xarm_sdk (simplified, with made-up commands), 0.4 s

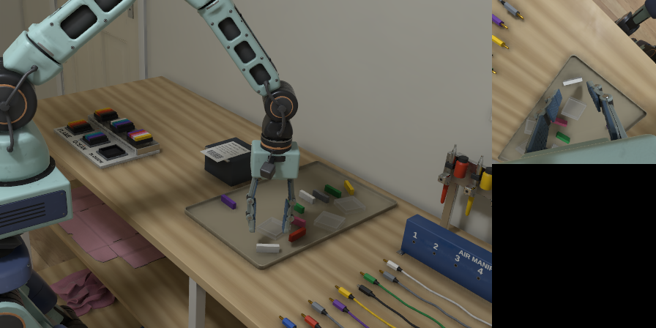R 495 -198 835, 0 0 -100, -84 55 0, 60. Base. Camera -224 -1047 1533, 54 71 -45, 81 -58 6
arm.set_servo_cartesian([495.3, -197.7, 835.3, 179.9, 0.0, -123.1])
arm.set_gripper_position(371)
base.move(0.0, 0.0, 0.0)

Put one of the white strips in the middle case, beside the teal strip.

arm.set_servo_cartesian([495.9, -200.1, 825.7, 180.4, -0.4, -123.7])
